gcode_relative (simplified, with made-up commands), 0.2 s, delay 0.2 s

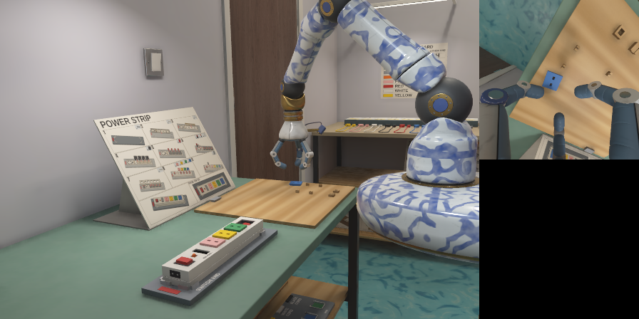R 484 -202 69, -1 0 -100, -8 100 0, 51, tips 0 -33 134, 29 17 134, -29 17 134. Base. Camera 10 1021 348, 47 -86 -19, -88 -47 -4

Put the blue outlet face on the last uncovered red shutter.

G91 G1 X0.1 Y-0.7 Z-11.2 A0.0 B0.0 C0.0 S50.6
